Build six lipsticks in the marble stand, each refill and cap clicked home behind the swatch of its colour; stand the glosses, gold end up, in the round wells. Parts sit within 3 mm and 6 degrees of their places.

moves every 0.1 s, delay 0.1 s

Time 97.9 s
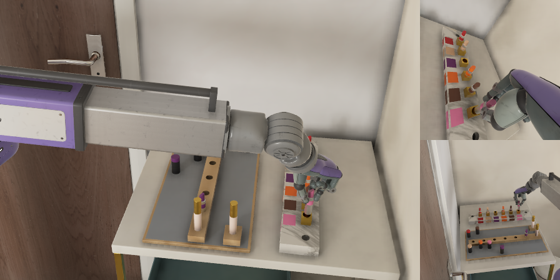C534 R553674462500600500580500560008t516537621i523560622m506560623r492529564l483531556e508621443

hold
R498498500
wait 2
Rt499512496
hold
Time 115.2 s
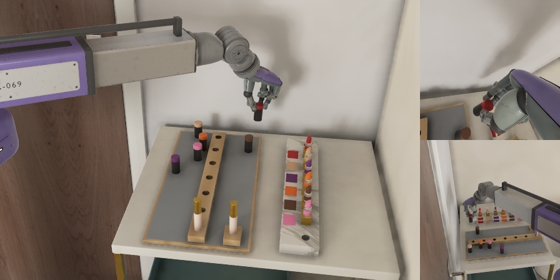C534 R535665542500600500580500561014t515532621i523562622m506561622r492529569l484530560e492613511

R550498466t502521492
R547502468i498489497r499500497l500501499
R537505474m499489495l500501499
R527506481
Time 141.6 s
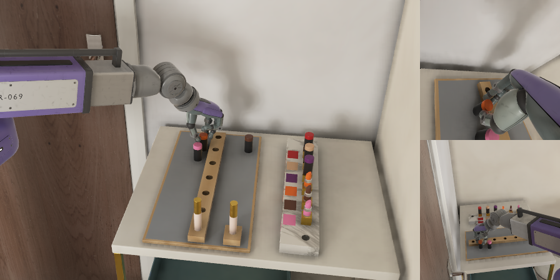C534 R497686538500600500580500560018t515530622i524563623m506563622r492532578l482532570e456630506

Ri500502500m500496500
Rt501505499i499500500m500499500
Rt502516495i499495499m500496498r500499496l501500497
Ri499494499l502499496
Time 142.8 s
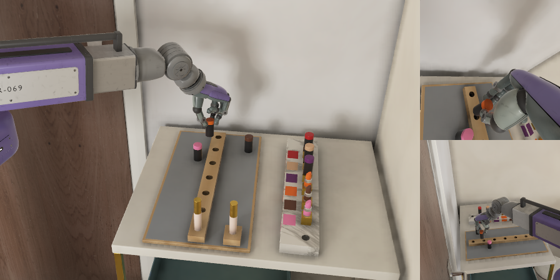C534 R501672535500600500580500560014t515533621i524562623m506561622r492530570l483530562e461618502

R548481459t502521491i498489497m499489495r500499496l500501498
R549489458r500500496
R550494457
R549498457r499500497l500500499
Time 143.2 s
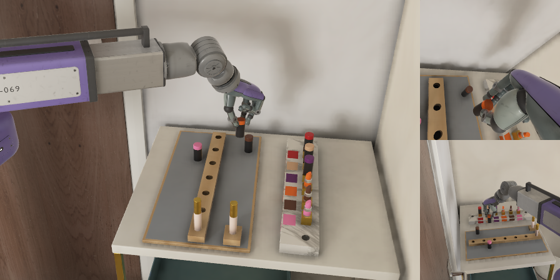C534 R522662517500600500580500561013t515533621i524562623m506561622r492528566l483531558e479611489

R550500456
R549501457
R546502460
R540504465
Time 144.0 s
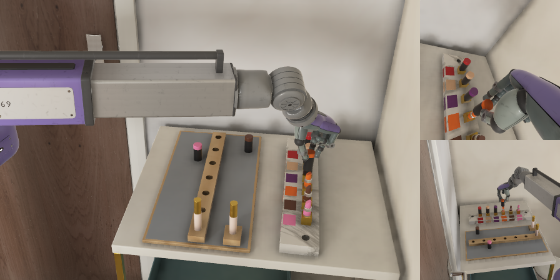C534 R556665488499600500580500561013t515533621i524562623m506561622r492528564l483531556e512613465

hold
hold
hold
R498498500
hold
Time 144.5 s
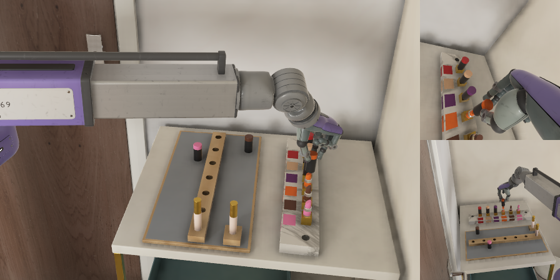C534 R558665487500600500580500560013t515533621i524562623m506561622r492528564l483531556e513613464

R498498500
Rt501520492
hold
hold
R498502500t502524489i498486496m500487494
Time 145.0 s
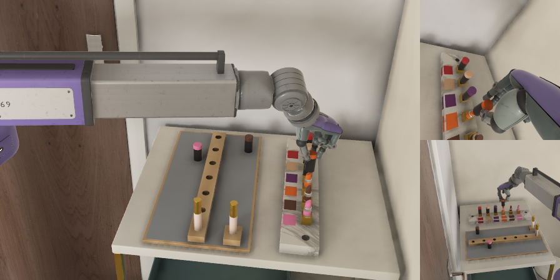C534 R557665487500600500580500560013t515533621i524562623m506561622r492528564l483531556e512613465

R498505500t502525489
R498509500t502527488i497484495m500485493
R499511499t503527488
R499513499
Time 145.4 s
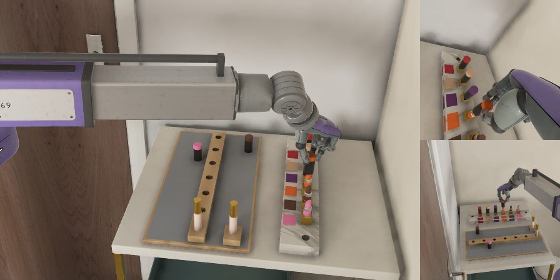C534 R557667487500600500580500560013t514533621i524561623m506561622r492528564l483531556e512615465

R499513499
R498512499
R498510499
R499508499
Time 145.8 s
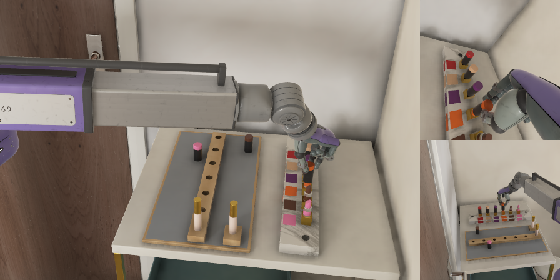C534 R557673487500600500580500560013t514533622i523561622m507561622r492528564l483531556e512620465

R499506499
R499506499
R498505500
R498507500
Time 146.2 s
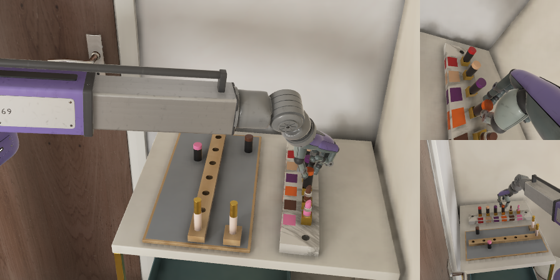C534 R557676487500600500580500560013t514533622i523561622m507561622r492528564l483531556e512623464

R499509500
R499509499t505528487
Rt505529486i498487496m498486494
hold
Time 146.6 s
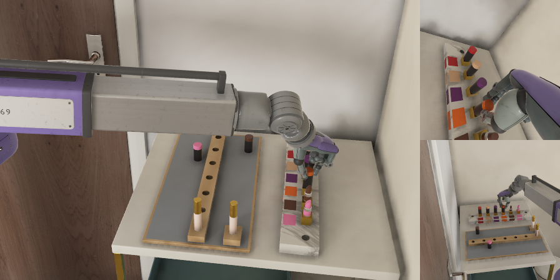C534 R557677487501600500580500560013t514533622i523561622m507560622r492528564l483531556e512624465

hold
R499505500t502515495i499493498m500493497
R499503500t500499500i500499500m501500500r500500501
R499502500i500501500m501500500r500500501
R499500499t500499500m500501500r500500499
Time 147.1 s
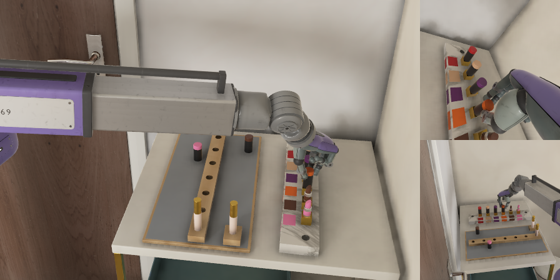C534 R557677487500600500580500560015t513532622i523562623m507561622r492528564l483531556e512624465

R499498499i500501500m500501500r500500499
R499494499t501500500i500501500m500501500
R498486501t501496500i500505500m500505500r500500501l500500501
R495478504t501493500i500509500m500508500r500501506l500500502
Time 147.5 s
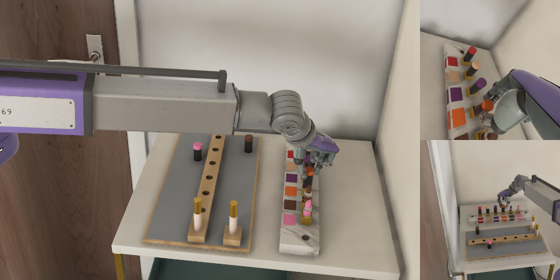C534 R557676487500600500580500560018t514530622i524564623m507563623r492528564l483531556e512623465

R488475516t501494500l500500508
R480478530t501497500i500504500m500503500r499503507l500500509
R473485542i500499500r499502508l500501509
R470494546m499500500
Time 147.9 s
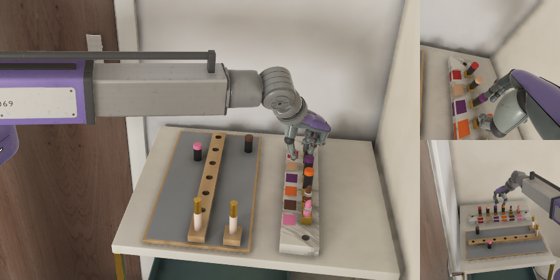C534 R552667496500600500580500560031t515524622i524571623m507570623r492530572l482531564e508616470

R469498548i500499500r500501504l500502504
R469500548l500501502
R469504548r500500501l500501502
R469508547l500500502
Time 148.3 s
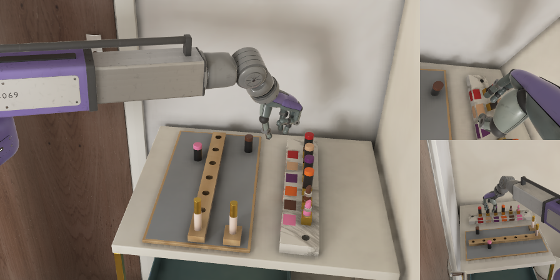C534 R541666513500600499580500560031t515524622i524570623m506570623r491531577l482532568e496615487

R472515543
R475521538
R482523527l500500501
R489523515
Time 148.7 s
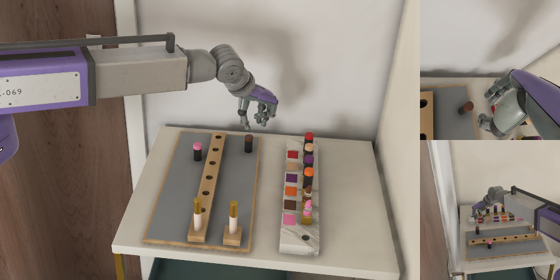C534 R528674534500600499580500560031t515524622i524570623m506570623r491531578l482532570e486620503

R495514506
hold
hold
hold
hold
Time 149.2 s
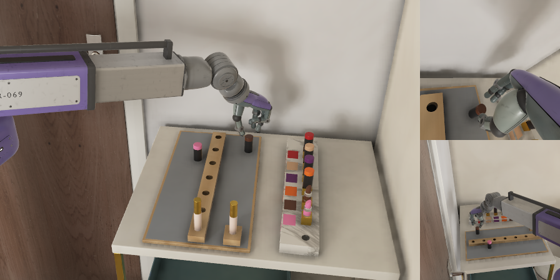C534 R527679536500600500580500560031t515524622i524570623m506570623r491531578l482532570e484625506

hold
R500499499
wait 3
R499507499t500503500i500498500m500497500
R499514499t500505500i500496500m500496500
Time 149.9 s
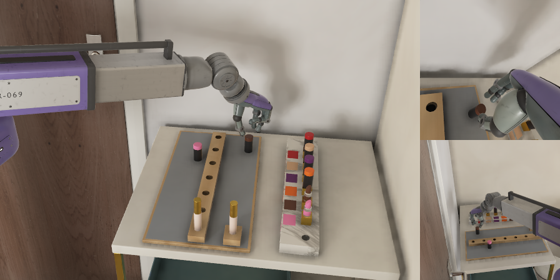C534 R527679536500600500580500560031t515524622i524570623m506570623r491531578l482532570e484625506

R500515499m500496500
R500512499t500504500i500496500m500496500
R499506499t500504500i500496500m500496500
Ri500496500m500496500
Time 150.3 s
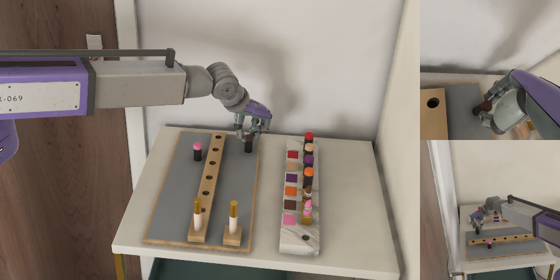C534 R527686536500600500580500560021t515530622i524566623m506565623r491531578l482532570e484630506

R499499499t500504500i500496499m500496500
Rt500499500i500497500m500496500
Ri500501500m500495500
Rt501509497i499497499m500497498r500500498l501500500
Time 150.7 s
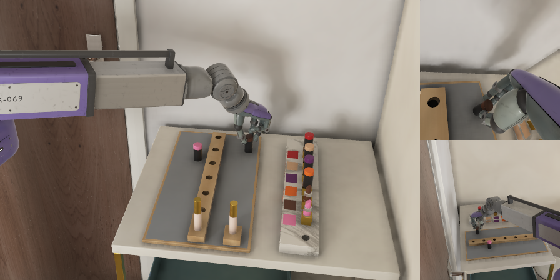C534 R527686536500600500580500560017t515531622i524563623m506562623r491531578l482532570e484631506

Rt502519493i499493498m500495497r500499496l501500497
Rt501516495i499494499m500497498l502499496
Rt501515495i499493498m500494497r500499496
R500493499i499491498m500492497r500499496l502500496
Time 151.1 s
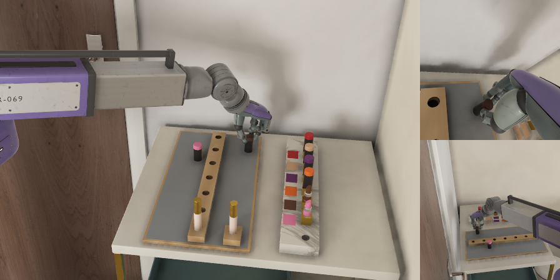C534 R527686536500600500580500560014t515533621i524563623m506562623r491530576l483531567e484631506

R500483499t502515495r500499496l501499496
R502472494m499491497r500499496
R505463485i498491498r500499496l501499496
R511461474r500499496
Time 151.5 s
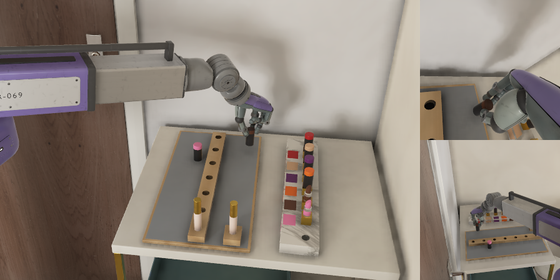C534 R528678535500600500580500560014t515533621i524562623m506561623r491529572l483530562e484626505

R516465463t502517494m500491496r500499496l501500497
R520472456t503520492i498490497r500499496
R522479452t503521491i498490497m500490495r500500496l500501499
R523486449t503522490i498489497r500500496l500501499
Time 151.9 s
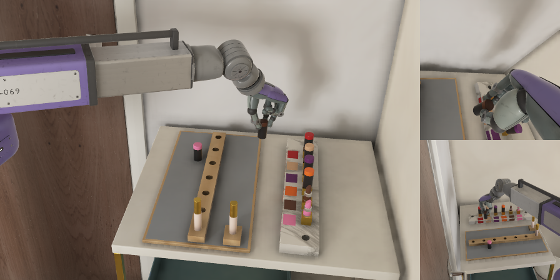C534 R534665521500600500580500560013t515533622i524562623m506561622r492528569l484530559e490614493

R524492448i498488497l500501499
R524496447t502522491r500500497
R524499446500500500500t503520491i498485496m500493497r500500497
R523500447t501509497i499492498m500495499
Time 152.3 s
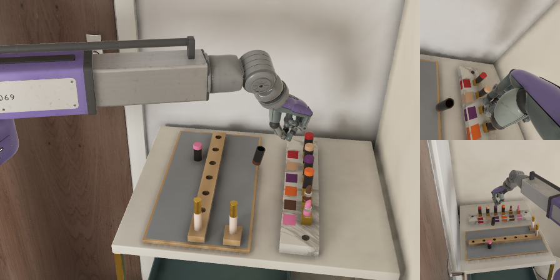C534 R545662497500600500580500560000t516547616i522555621m506553619r492528566l483531557e499611475

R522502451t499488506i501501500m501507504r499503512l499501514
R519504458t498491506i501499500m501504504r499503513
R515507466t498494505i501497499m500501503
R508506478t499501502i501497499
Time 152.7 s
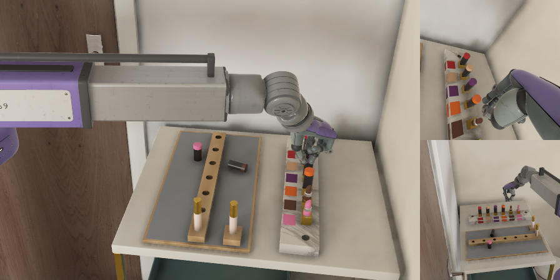C534 R554663478500600500580500561001t515540621i523555621m506557622r491531577l482531568e508612458

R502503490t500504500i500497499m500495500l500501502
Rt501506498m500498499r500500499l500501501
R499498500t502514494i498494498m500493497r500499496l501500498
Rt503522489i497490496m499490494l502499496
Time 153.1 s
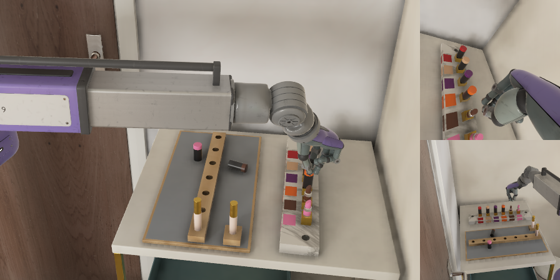C534 R555665474500600500580500560000t515543622i524552620m506553623r491532579l482532570e510614453

Rt502513494i498494498m499493497r501499496
Rt501503499i500499500m500499500r500499496l502499496
Rt500501500i500501501m500499499r500499497l501500498
Rt499489503i502514503m499498498
Rt499472504i500530503m498488484r500500501l500501501
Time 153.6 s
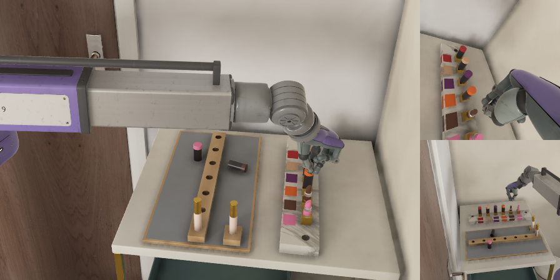C534 R555665474500600500580500560000t515544621i523552620m506552622r492530574l483531565e510613454

Rt498460503i495541500m499485473r500501503l500501502
Rt501460500i494537496m501488469l499501504
Rt502471497i493523495m501495481r500501503l499501504
Rt501483497i495512496m501499490
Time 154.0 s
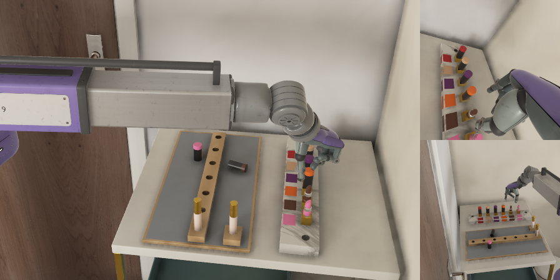C534 R555665474500600500580500560032t514515625i522586623m505539603r491530576l483532566e510613454

Rt501489498m500500496l500501502
Rt501495499l500500502
R492503507504497503500t499501499i499496501l500500502
R481510521510492508500t499507499i499492502
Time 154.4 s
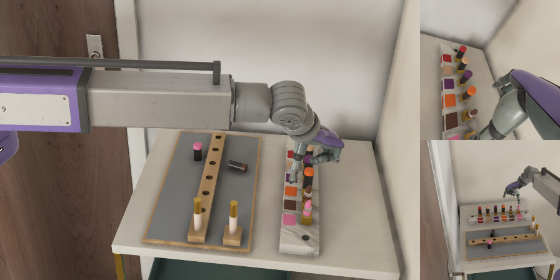C534 R555665474500600500580500560065t516490622i516603619m506536587r491531578l482532569e510613454

R472515531515489512500t499510500i500490503
R469517535516487515500t500511500i500493502
R469518535516487516500t500511500i500494501
R470518535515487517500t500511500i500493501
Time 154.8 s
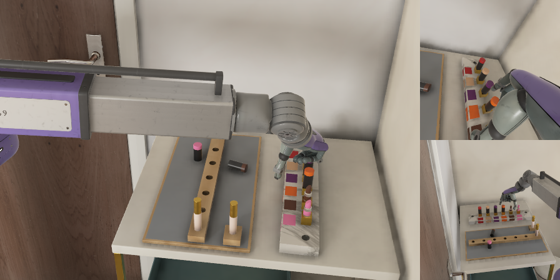C534 R545671486484597516571500571051t515499622i515594621m506536587r492531578l482532570e511620455

R469518536514487518500t500510500i500491501
R469519537513487519500t500508500i500493501
R470519537513487519500t500506500i500492501
R470519536512487519500t500505500i500491501
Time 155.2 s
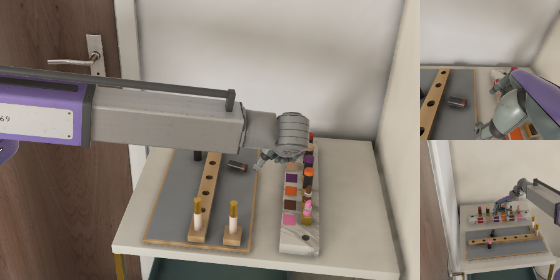C534 R532678502457586529556501583034t515512622i515585622m506536587r492531578l482532570e516633461

R476515529509489515500t500504500
R487507514505494508500t500505500
Rt500506500i500495500
R498498500t500506500
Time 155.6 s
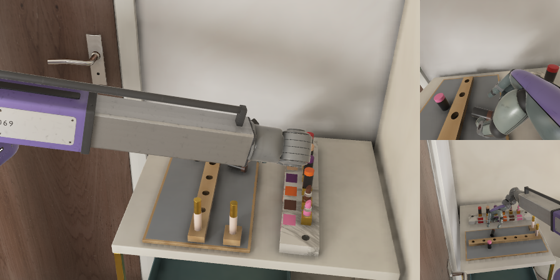C534 R523684513438572531544500590025t515517622i516577623m506536587r492531578l482532570e520645469

Rt500497500i500493500
R499499500t501506498i501487498m501499497r500499497l501500498
Rt500502500i499499500m501500500r500500499l500500501
R499503499t500503500
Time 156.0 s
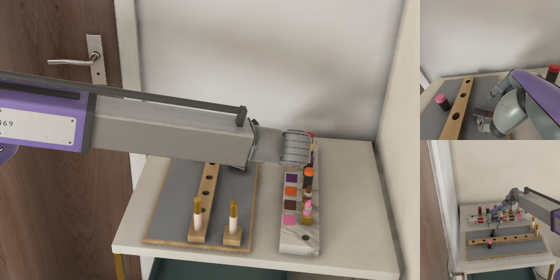C534 R523684513437571531544499590018t515520622i516569623m506536586r492531578l482532570e520645469

R500509498500501501500r500500501
R500514498i500503500
R500515498
R499514499
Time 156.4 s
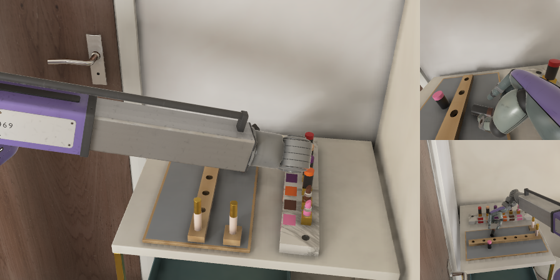C534 R523688513436570532544500590016t515523622i515572623m507536587r492531578l482532571e520648468

R499510499
R499506500
hold
hold
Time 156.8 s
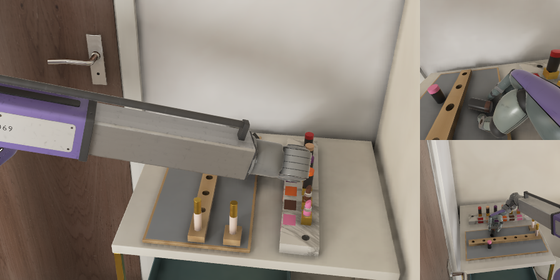C534 R523692513436570532544500590016t515523622i515572623m507536587r492531579l482532571e521653468

hold
Rt500504500i500492499
Rt500505500i501491499
R499499499t500505500
Rt500504500i500498500
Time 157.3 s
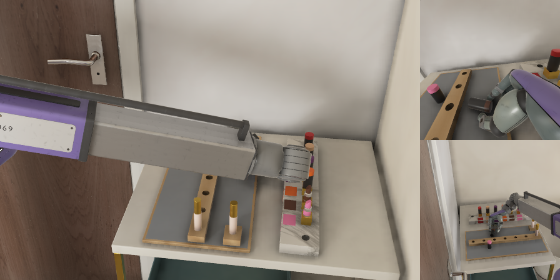C534 R523693513436570532544500590010t515526622i515566623m507536587r492531579l482532571e521653468

Rt500504500i500502500
Rt500504500i499505500
Rt500504500
Rt500501499i500501500
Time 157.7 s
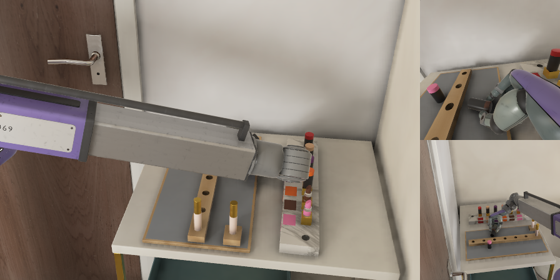C534 R523693513436570532544500590006t516530622i516566623m507536587r492531579l482532571e521653468

Rt500505498i501494499m500499498r500500497l501500498
Rt500509497i501489499m500498496r500499496l502499496
Rt500510497i501489498m500498496r500499496
Rt501509497m500498496r500499496l502499496
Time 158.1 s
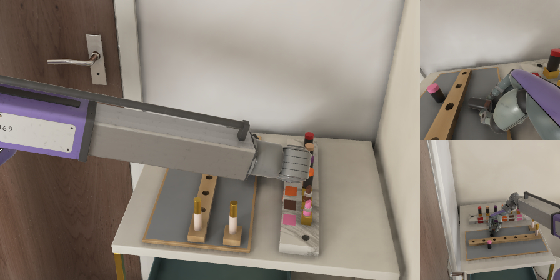C534 R523693513436570532544500590003t516533621i516566622m507536585r492531577l482532569e521653468

Rt501510497i502489498m500498496r500499496l502500496
Rm500498496r500499496l501499496
Rm500499496r500499496l501499496
Rm500499496r500499496l501499496
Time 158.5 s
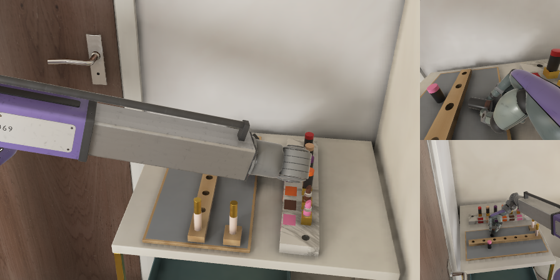C534 R523693513436570532544500590001t516533621i516565623m507533580r492530573l484531564e521653468

Rm500499496r500499496
R499498500m500499496r500499496
R499494500m500499496r500499496l500501499
R498489500
R498482499i501490498m500500497r500500496l500501499
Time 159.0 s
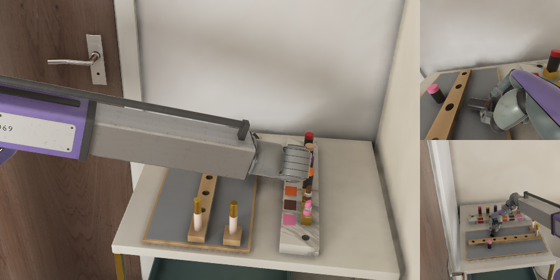C534 R523693513436570532544500590000t516533621i516565623m507532575r492528568l484529559e521652468

R498478500499500498500
R497482501495500490500
R495488502491500481500m500501498r500501497l500501499
R493491502489500476500
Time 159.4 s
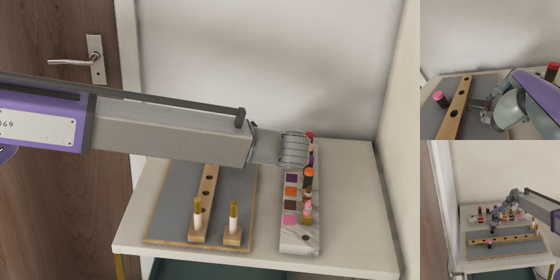C534 R523686513438573530544500590000t516533621i516565623m507532572r492528566l483530558e518644469

R492493502488500475500
R493493502488499475500
R493494502488499475500
R493494502488500475500
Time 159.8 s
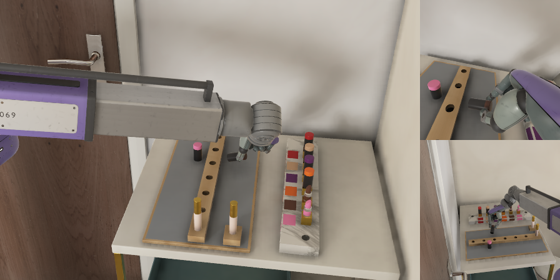C534 R521683514470594515544500590000t516533621i516565623m507533570r492529564l483531556e503633475

R492494502489500475500
R492495502489500476500
R492496502488500476500
R493497502488500475500
